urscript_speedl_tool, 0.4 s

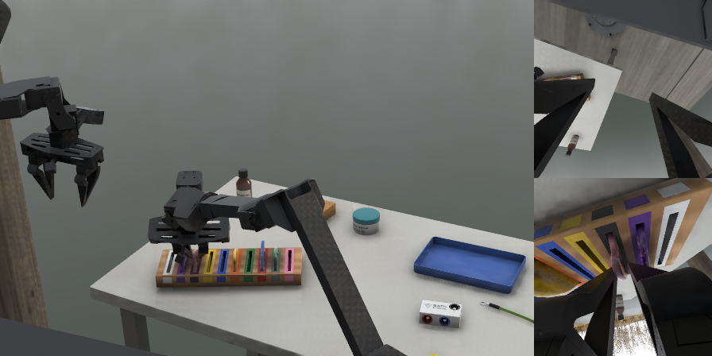R -181 891 1495, 2 83 56, -100 0 5, 14. L -392 718 1422, -3 100 6, -91 -5 40, 66. Camera 941, -2 44 90, 100 5 0

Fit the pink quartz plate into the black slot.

speedl(in_tool([-0.029, -0.003, -0.045, 0.02, 0.01, 0.00]), a=5) # right
rq_move(202) # right
speedl(in_tool([0.000, 0.000, 0.000, 0.00, 0.00, 0.00]), a=5) # left
rq_move(0) # left
